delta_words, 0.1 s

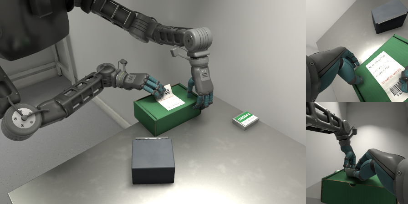R 32 532 786, 85 52 -4, 37 -65 -66, 0, tips 16 41 124, 21 52 125, 5 52 125, -12 49 122. L 148 551 745, -15 96 25, -40 -29 87, 39, tips 15 -19 124, 21 -73 126, 4 -74 125, -12 -74 122. Camera 630, 0 60 80, 100 0 0

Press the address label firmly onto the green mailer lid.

R left 1 down 1 tipaway 0t502518493i500489495m500495497r501497498 L left 1 down 9 away 1 tipnear 1 close 15t501482497i500500500m500500500r500500500
